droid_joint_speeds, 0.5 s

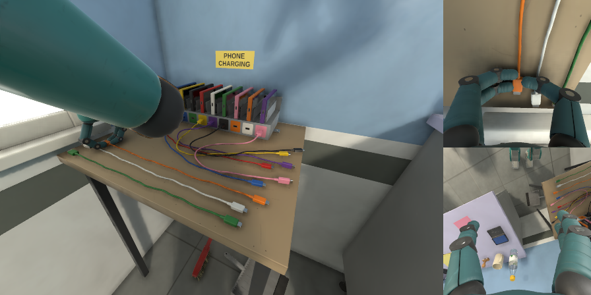R joints 117 52 -54 97 120 -115 -8, 361 -92 446, 0 0 -100, 0 100 0, 126, tips 0 -75 146, 12 74 147, -12 74 147. L joints 58 17 101 100 -51 -101 -84, 224 623 -1, -2 6 -100, -95 -32 0, 8, tips 0 15 129, 12 -7 130, -12 -12 130. Torso joints 477. Base. Head 46 31. Camera 170 64 254, 60 62 -52, 72 -70 0

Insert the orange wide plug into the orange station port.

[0.00, 0.00, 0.00, 0.00, 0.00, 0.00, 0.00, 0.00, 0.000, 0.000, 0.000, 0.000, 0.000, 0.000, 0.000, 0.000, 0.000, 0.08, -0.02, -0.06, 0.14, -0.08, -0.10, -0.28, 1.00, 0.000, 0.000, 0.000, 0.000, 0.000, 0.000, 0.000, 0.000, 0.000, 0.001, 0.000, 0.000, 0.000, 0.00, 0.00]
